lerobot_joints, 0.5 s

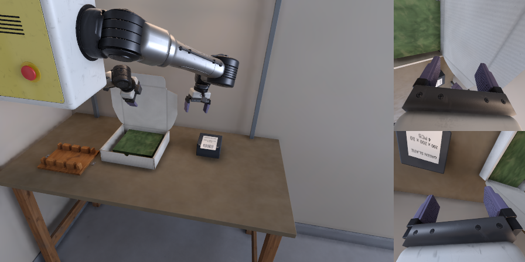R joints 59 45 -82 68 85 -70 -8, 562 -351 213, -8 15 -99, -47 86 17, 94. L joints 39 6 -74 102 1 -96 -17, 458 -76 295, 64 -2 -77, 77 -2 64, 74. Torso joints 576. Base. Camera -574 -512 792, 84 11 -53, 16 -99 5
{"right_j1.pos": 59.0, "right_j2.pos": 44.6, "right_j3.pos": -81.9, "right_j4.pos": 67.9, "right_j5.pos": 85.0, "right_j6.pos": -69.9, "right_j7.pos": -7.8, "right_grip.pos": 100, "left_j1.pos": 38.6, "left_j2.pos": 5.7, "left_j3.pos": -73.9, "left_j4.pos": 102.2, "left_j5.pos": 0.6, "left_j6.pos": -95.6, "left_j7.pos": -17.2, "left_grip.pos": 78, "t1.pos": 575.5, "forward.pos": 0.0, "left.pos": 0.0, "turn_left.pos": 0.0}

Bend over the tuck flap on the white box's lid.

{"right_j1.pos": 59.0, "right_j2.pos": 44.6, "right_j3.pos": -81.9, "right_j4.pos": 67.9, "right_j5.pos": 85.0, "right_j6.pos": -69.9, "right_j7.pos": -7.8, "right_grip.pos": 100, "left_j1.pos": 46.2, "left_j2.pos": 4.5, "left_j3.pos": -70.8, "left_j4.pos": 104.6, "left_j5.pos": -1.4, "left_j6.pos": -98.3, "left_j7.pos": -20.1, "left_grip.pos": 78, "t1.pos": 575.5, "forward.pos": 0.0, "left.pos": 0.0, "turn_left.pos": 0.0}
